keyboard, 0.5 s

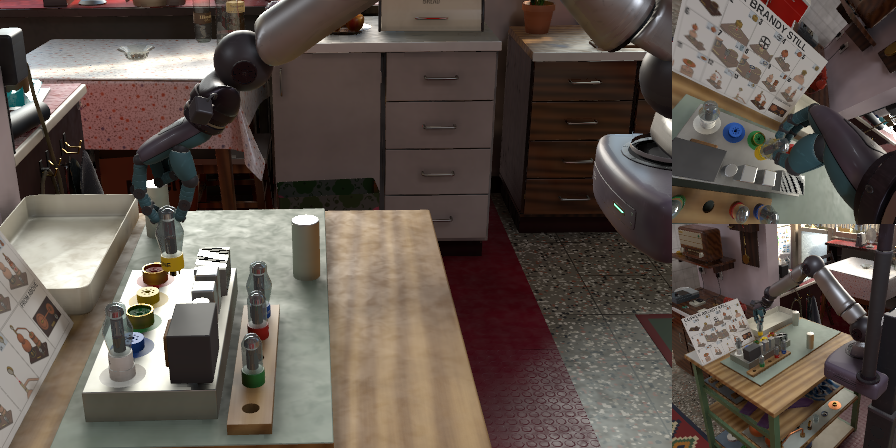R -234 468 1164, 0 100 0, -99 0 17, 18, tips 15 30 124, 24 62 125, 6 63 125, -10 43 56, -22 42 51. Base. Camera 703, 0 39 92, 100 1 0

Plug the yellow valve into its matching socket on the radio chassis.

> a26 f17 w37 e21 x15 thumb 0 -3 1 index 0 1 0
